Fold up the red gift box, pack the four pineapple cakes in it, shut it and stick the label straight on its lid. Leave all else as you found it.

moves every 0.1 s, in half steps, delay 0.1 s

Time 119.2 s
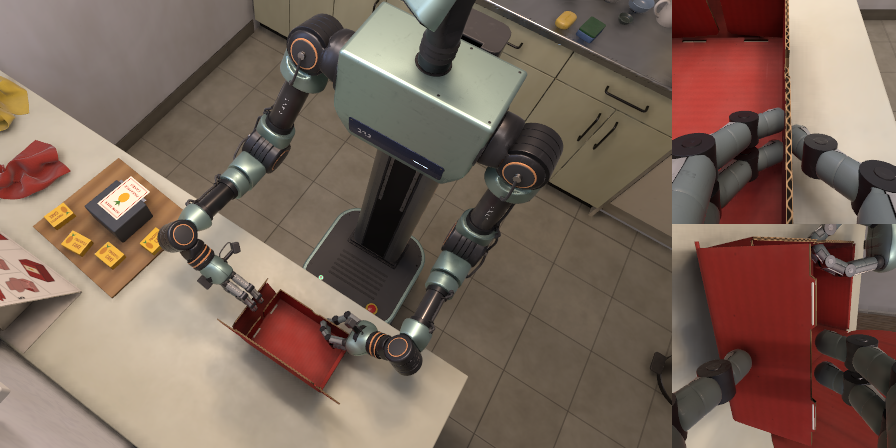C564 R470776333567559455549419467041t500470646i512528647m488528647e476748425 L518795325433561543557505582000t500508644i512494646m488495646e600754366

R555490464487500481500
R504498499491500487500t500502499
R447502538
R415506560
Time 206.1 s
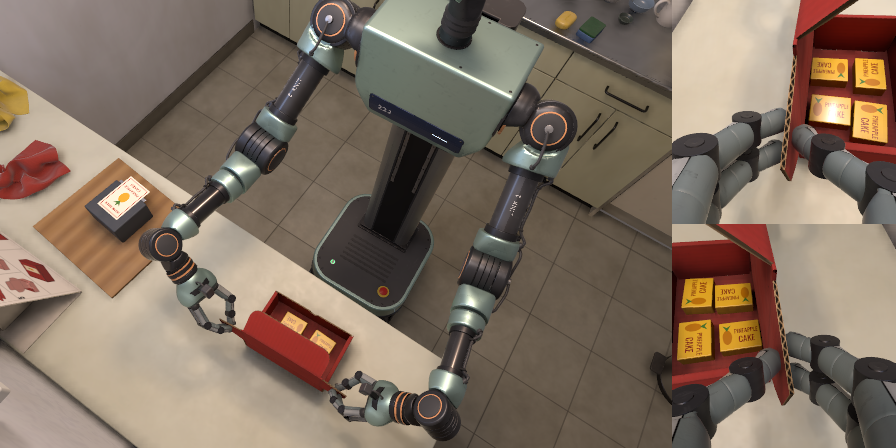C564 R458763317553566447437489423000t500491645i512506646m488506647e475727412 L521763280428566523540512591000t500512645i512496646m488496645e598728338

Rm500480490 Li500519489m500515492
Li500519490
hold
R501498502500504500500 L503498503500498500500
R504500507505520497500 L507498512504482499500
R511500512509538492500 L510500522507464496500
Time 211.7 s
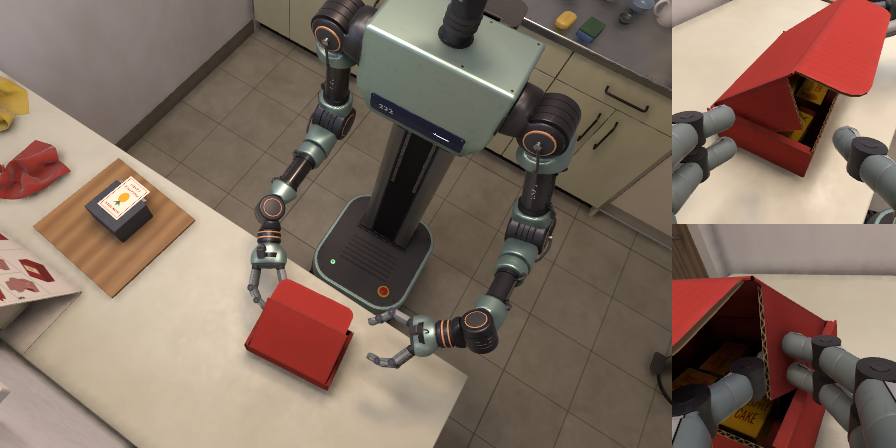C564 R479780334502524403401514502000t500491646i512507646m488508647e519755458 L542765309414551507508500600063t500541646i512461646m488460646e638749373

L460454480492564470500
L447472503497546476500
L427490526498528485500
R503502503 L419508546500512492500
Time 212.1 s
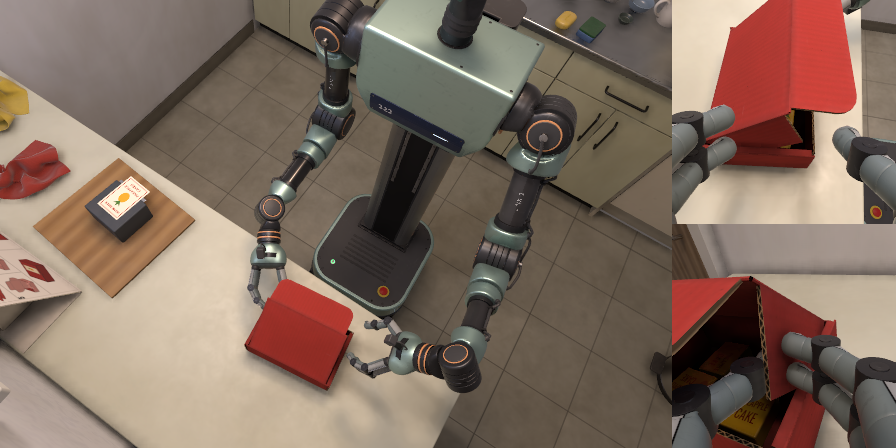C564 R479780334502524403401514502000t500491646i512506646m488508647e519755458 L532758307433565534545499589063t500541646i512461646m488460646e613743353

L423514548
L435522541501500498500
L451526531
L471528520
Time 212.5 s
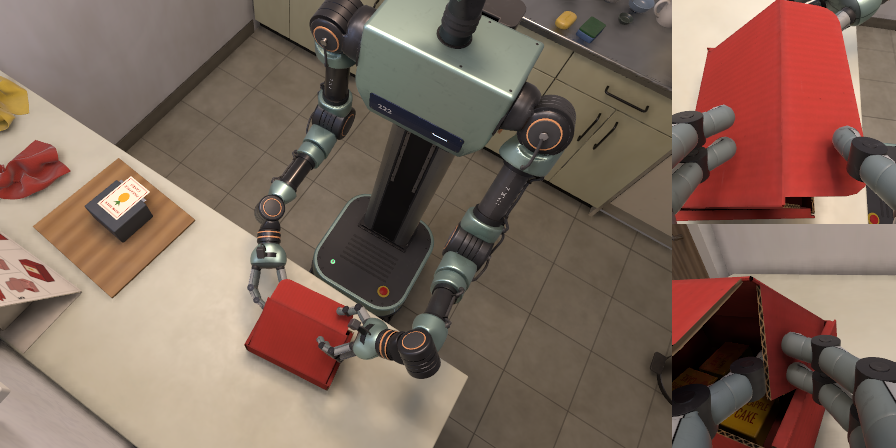C564 R479780334502524403401514501000t500491646i512506646m488508647e519755458 L517762316435567537548498588063t500541646i512461646m488460646e596743359

L484528512
L494518505
L499506502
Lt500499500
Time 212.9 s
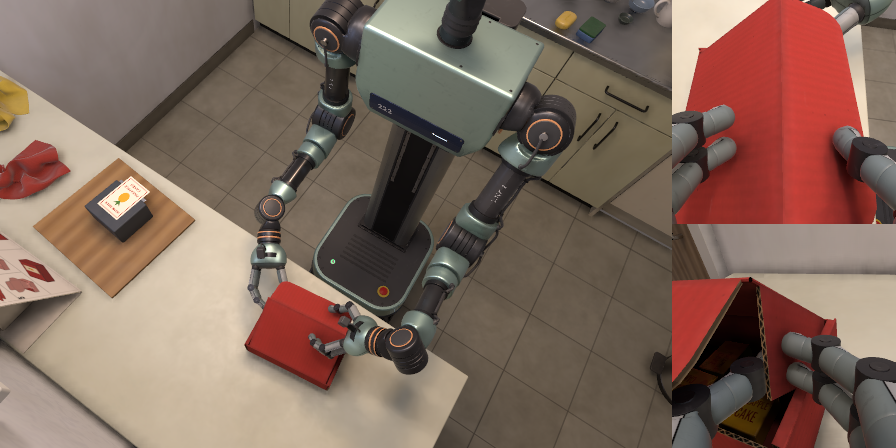C564 R479780334502524403401514501000t500491646i512506646m488508647e519755458 L514767318435567537548498588064t500541646i512461646m488460646e593744362

Rt500515493i500493497m500483492
Rt500512494i500494498m500486494 L501500502500498500500
Rt500505498i500498499m500495498 L507500504500494500500
R501498502t500499500i500501500m500501500 L512500508500490500500
Rt500498500i500502500m500502500 L512498508
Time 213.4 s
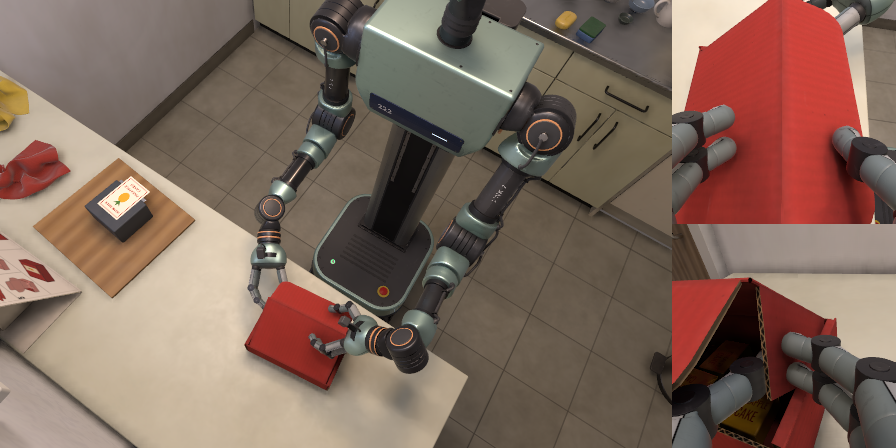C564 R479781334502524403401514501000t500490646i512507646m488509648e519755458 L514767318435567536546497589063t500541646i512461646m488460646e594744363

R501496504t500497500i500503500m500503500
Rt500496500i500504500m500504500
R500496506t500489499i500512500m500512499
R511492524t500489499i500513501m500512499
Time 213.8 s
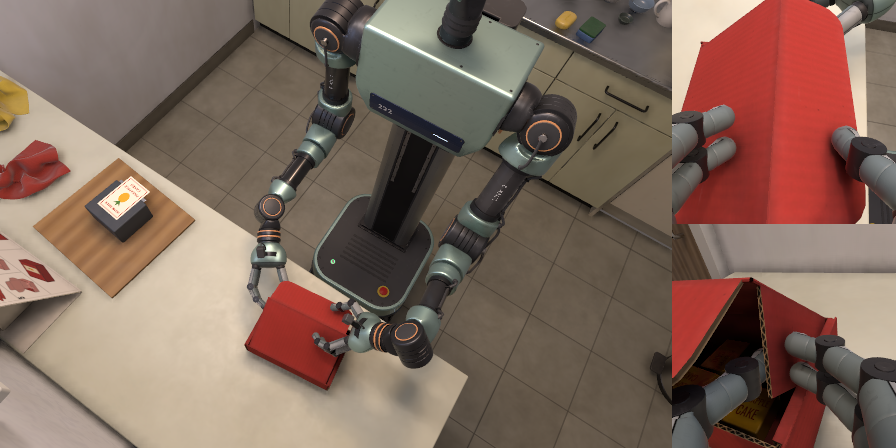C564 R479780335503524403401515501007t500487646i512509646m488512648e519755459 L516767319434567534543498590063t500540646i512461646m488460646e595745365

R519486548 Lt500500499
R505476552509496499500t500496500
R479464542518492495500m500501500
R445452523528486492500
